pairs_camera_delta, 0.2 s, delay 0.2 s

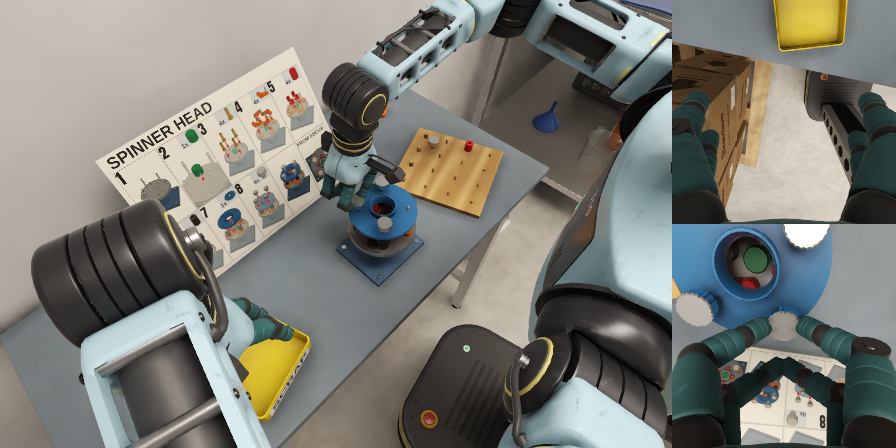R 22 -51 733, -2 53 85, -57 70 -44, 16, tips 18 -16 129, 19 16 130, -19 3 125, -19 -5 126. L -107 152 416, 5 56 82, 57 -69 44, 112, tips 19 66 131, 19 -66 131, -19 -66 131, -19 66 131. Base. Camera 739, -5 -56 -82

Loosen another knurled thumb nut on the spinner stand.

R: position x=+0 y=+16 z=-12 rotation rx=-3.4 ry=-38.2 rz=-55.3 grip=-15 thumb thumb_x=+0 thumb_y=+40 thumb_z=-29 index index_x=+0 index_y=-51 index_z=-54 middle middle_x=+0 middle_y=-39 middle_z=-44 ring ring_x=+0 ring_y=+40 ring_z=-44 | L: position x=+0 y=+0 z=+0 rotation rx=-0.1 ry=+0.0 rz=+0.0 | base forward=+0 left=+0 turn_left=+0.0
